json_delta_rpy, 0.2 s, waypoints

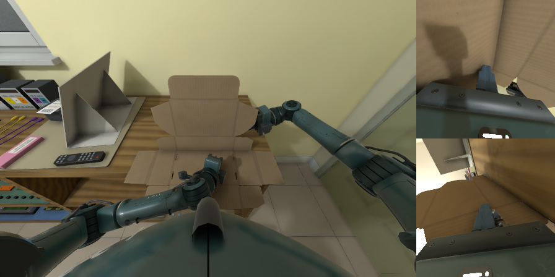R 518 -117 900, -19 93 -30, 5 -30 -95, 0. L 425 -40 816, 81 -32 -50, 46 -18 87, 0. Base. Head 0 45. Camera 110 0 1260, 71 0 -71, 0 -100 0

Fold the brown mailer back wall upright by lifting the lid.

{"right": {"position": {"x": 47.9, "y": -0.6, "z": -20.6}, "rotation": {"roll": 7.1, "pitch": 1.3, "yaw": -7.1}}, "left": {"position": {"x": -1.4, "y": 0.2, "z": -6.3}, "rotation": {"roll": 0.8, "pitch": 1.2, "yaw": -0.5}}, "base": {"forward": 0.0, "left": -0.4, "turn_left": 0.0}}
